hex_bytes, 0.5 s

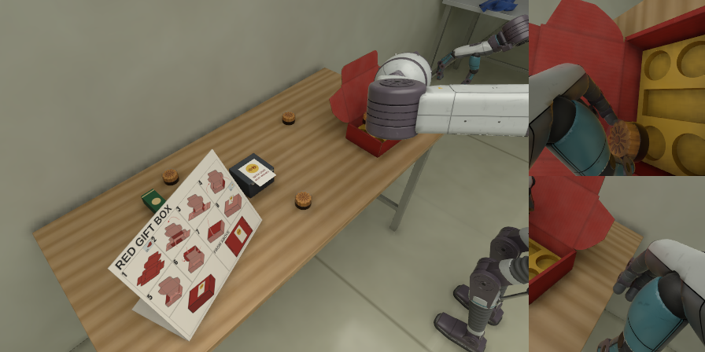R 728 744 1222, -18 98 -9, -77 -8 63, 70, tips 21 13 153, 30 103 155, 6 104 155. L 388 791 1079, -43 89 -12, -8 -17 -98, 33, tips 22 -22 153, 21 -95 154, 9 -56 79. Base. Camera 1697, -3 72 69, 100 4 0

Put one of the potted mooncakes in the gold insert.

80080080080080080067D800800800800800800800800800870785A78800800800DB0800800800800800800800800800800800800
